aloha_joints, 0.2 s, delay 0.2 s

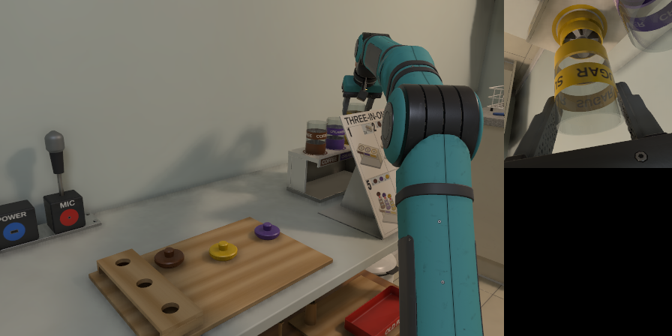R joints 63 29 55 3 62 -6, 521 -883 1048, 30 -47 -83, 85 53 0, 57. Camera 114 316 1249, 52 -79 -31, -83 -56 2
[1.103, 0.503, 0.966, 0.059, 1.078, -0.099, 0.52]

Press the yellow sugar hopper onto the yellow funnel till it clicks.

[1.098, 0.493, 1.039, 0.056, 1.008, -0.099, 0.43]
